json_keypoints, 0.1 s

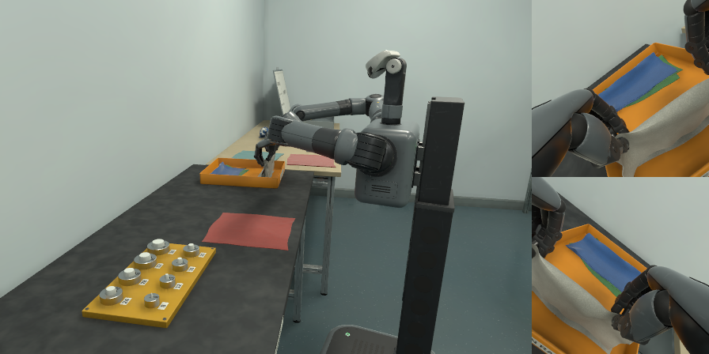R 610 -366 116, 2 8 -100, 95 31 4, 0, tips 17 44 121, 25 58 124, 6 59 124, -13 55 121. L 580 -201 102, 5 -7 -100, -98 -17 -4, 0, tips 17 -44 121, 24 -57 124, 6 -56 124, -13 -52 121. Base. Camera -72 1352 523, 37 -89 -28, -92 -39 2
{"right": {"points": [608.4, -375.6, 235.4, 600.8, -369.1, 115.4, 619.8, -362.9, 116.2], "thumb": [17.1, 43.8, 121.4], "index": [24.5, 58.5, 124.0], "middle": [5.6, 59.4, 123.9], "ring": [-13.3, 55.1, 121.1]}, "left": {"points": [574.1, -192.2, 221.6, 570.5, -202.6, 101.7, 590.2, -199.2, 102.5], "thumb": [17.0, -43.5, 121.5], "index": [24.4, -56.6, 124.1], "middle": [5.6, -56.3, 124.0], "ring": [-13.0, -52.1, 121.2]}, "base": [0.0, 0.0, 0.000]}

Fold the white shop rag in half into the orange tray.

{"right": {"points": [602.0, -377.8, 235.2, 594.1, -371.2, 115.2, 613.1, -365.0, 116.0], "thumb": [19.5, 62.6, 112.4], "index": [23.6, 45.5, 118.9], "middle": [5.6, 53.7, 121.6], "ring": [-13.4, 55.1, 121.1]}, "left": {"points": [568.4, -193.2, 221.4, 564.7, -203.5, 101.5, 584.4, -200.1, 102.3], "thumb": [20.0, -62.3, 112.4], "index": [23.4, -43.4, 118.9], "middle": [5.6, -50.6, 121.5], "ring": [-13.1, -52.0, 121.2]}}
